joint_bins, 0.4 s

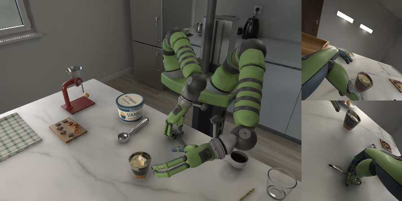R joints -49 74 -3 49 -40 72 81, 609 267 20, -21 -5 -98, 91 -37 -17, 25, tips 15 21 147, 23 61 144, 6 61 144. L joints 18 48 -14 65 81 53 -54, 833 388 117, 25 -82 -52, -97 -19 -16, 112, tips 15 22 142, 23 -104 144, 6 -105 144. Torso joints 524. Camera 1239 728 661, -61 -60 -52, -69 72 -3

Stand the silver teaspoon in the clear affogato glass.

128 133 128 118 129 133 127 57 128 128 128 128 128 128 128 128 128 128 128 128 128 128 128 128 241 128 128 128 128 128 128 128 128 128 128
